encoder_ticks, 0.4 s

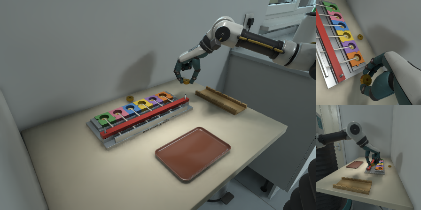R joints 10 38 95 40 -66 -3, 490 -431 94, 0 -1 -100, 99 10 0, 22, tips 15 27 124, 24 63 125, 7 64 125, -9 40 58, -21 40 53. Torso joints 426. Base. Camera 339 281 425, 30 -80 -53, -93 -36 2
2157,2484,3127,2506,1294,2012,22,15,27,124,24,63,125,7,64,125,-9,40,58,-21,40,53,426,0,0,2048

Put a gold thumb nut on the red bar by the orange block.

2282,2501,2989,2825,1108,1438,7,17,47,118,22,53,122,6,55,121,-10,42,56,-21,42,51,426,0,0,2048
